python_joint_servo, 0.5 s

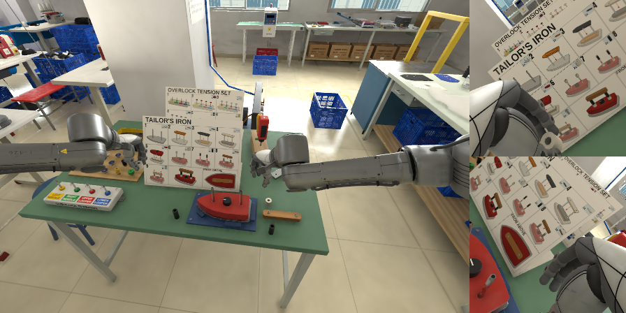R joints 78 42 -94 107 40 -49 72, 657 -6 158, 1 0 -100, 85 52 1, 38, tips 14 24 134, 26 78 136, 6 77 135, -11 43 71. L joints 59 87 -79 116 48 -43 66, 628 422 202, 0 0 -100, -100 0 0, 15, tips 16 -33 134, 25 -64 135, 7 -65 135, -11 -47 60. Torso joints 825. Base. Head 8 40. Camera 140 13 693, 76 11 -65, 14 -99 0
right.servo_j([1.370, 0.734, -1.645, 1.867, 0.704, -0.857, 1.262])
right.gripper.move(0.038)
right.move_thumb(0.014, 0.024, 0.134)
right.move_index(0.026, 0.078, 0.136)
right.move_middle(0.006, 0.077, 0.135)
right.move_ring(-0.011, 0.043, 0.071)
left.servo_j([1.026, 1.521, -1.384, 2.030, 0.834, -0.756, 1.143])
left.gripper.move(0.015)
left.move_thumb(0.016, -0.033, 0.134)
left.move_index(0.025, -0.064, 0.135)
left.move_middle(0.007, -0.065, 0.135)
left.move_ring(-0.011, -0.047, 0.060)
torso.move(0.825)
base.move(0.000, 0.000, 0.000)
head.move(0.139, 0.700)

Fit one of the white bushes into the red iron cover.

right.servo_j([1.366, 0.769, -1.792, 1.719, 0.841, -0.461, 0.874])
right.move_thumb(0.014, 0.023, 0.135)
right.move_index(0.026, 0.077, 0.135)
right.move_middle(0.006, 0.078, 0.135)
left.gripper.move(0.000)
left.move_thumb(0.012, -0.054, 0.126)
left.move_index(0.024, -0.057, 0.133)
left.move_middle(0.006, -0.053, 0.129)
left.move_ring(-0.011, -0.046, 0.060)
